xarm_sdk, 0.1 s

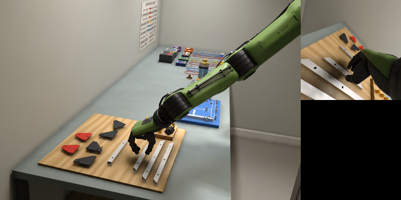R 378 -601 43, -20 -6 -98, 28 -96 0, 19, tips 15 30 125, 24 64 125, 7 65 125, -10 40 66. Base. Camera 1179 -120 592, -81 -47 -36, -52 85 7
arm.set_servo_cartesian([377.6, -601.2, 43.1, 179.7, 12.0, 16.4])
arm.set_gripper_position(171)
arm.move_thumb(14.9, 29.8, 124.6)
arm.move_index(23.9, 63.6, 125.0)
arm.move_middle(6.9, 64.6, 125.3)
arm.move_ring(-10.1, 40.5, 66.0)
base.move(0.0, 0.0, 0.0)

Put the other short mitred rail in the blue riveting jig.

arm.set_servo_cartesian([378.3, -600.3, 29.9, 180.8, 11.5, 16.6])
arm.set_gripper_position(172)
arm.move_thumb(15.0, 29.6, 124.7)
arm.move_index(23.9, 63.1, 124.9)
arm.move_middle(6.9, 64.8, 125.2)
arm.move_ring(-10.1, 40.5, 65.8)
